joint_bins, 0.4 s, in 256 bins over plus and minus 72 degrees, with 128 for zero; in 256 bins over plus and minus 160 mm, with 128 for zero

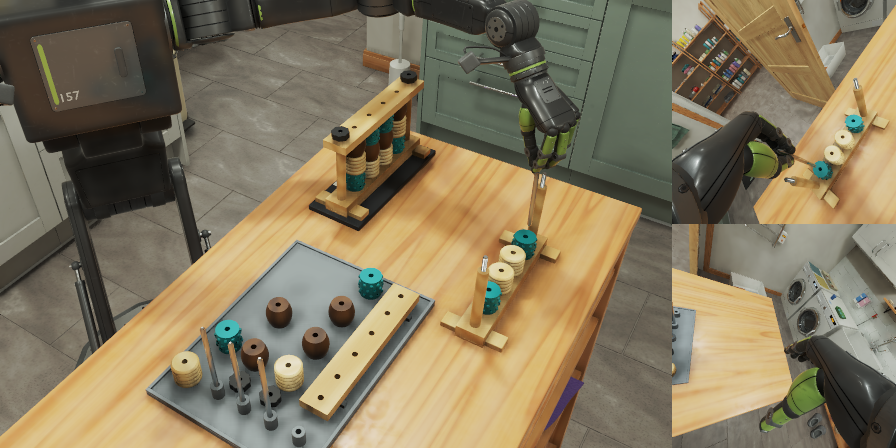R joints 91 33 -55 87 -121 100 -138, 580 -179 341, 0 0 -100, 100 0 0, 96, tips 15 -12 123, 21 106 124, 4 106 125, -13 107 122, -28 104 102. L joints 116 77 -112 61 97 -57 -6, 510 645 224, 5 1 -100, -98 -22 -5, 0, tips 15 -40 125, 24 -53 126, 6 -50 125, -10 -41 62, -21 -39 57. Torso joints 454. Base. Camera 1302 27 938, -71 24 -66, 34 94 -2

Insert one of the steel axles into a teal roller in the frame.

128 128 128 128 128 128 128 255 128 128 128 128 128 128 128 128 128 128 128 128 128 128 128 125 130 128 130 128 131 129 0 128 128 128 128 128 128 128 128 128 128 128 128 128 128 128 128 128 128 128
